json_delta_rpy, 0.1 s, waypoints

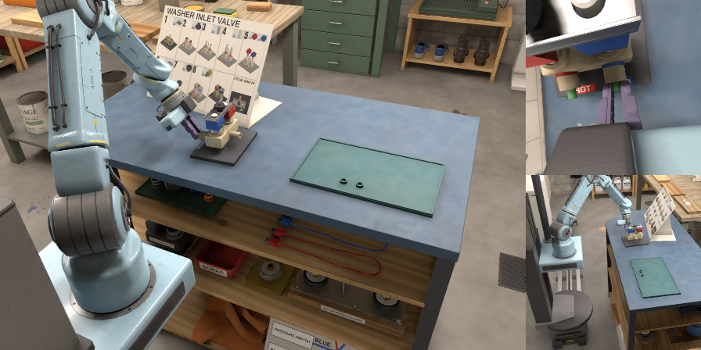R 531 86 51, 5 -58 -82, -100 -8 0, 10. Base. Camera -338 -541 675, 72 36 -59, 42 -90 -3

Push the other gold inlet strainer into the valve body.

{"arm": {"position": {"x": 0.2, "y": 0.6, "z": 0.1}, "rotation": {"roll": 0.0, "pitch": 0.0, "yaw": -0.6}, "grip": 0.00}, "base": {"forward": 0.1, "left": -0.1, "turn_left": 0.0}}
